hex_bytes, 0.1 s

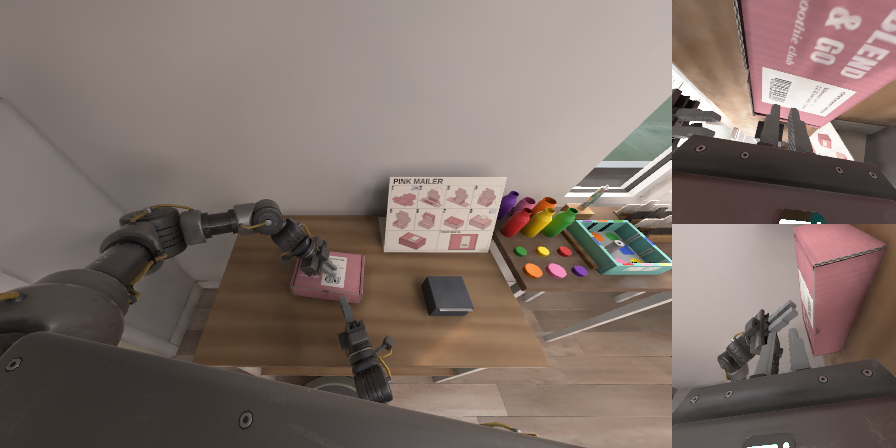R 22 645 244, -31 0 95, 0 100 0, 14. L -12 659 356, 57 82 -8, 14 0 99, 13. Base. Camera 770, 0 76 65, 100 0 0

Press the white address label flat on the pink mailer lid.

800800800800800800DED800800800800800800E2D800800800
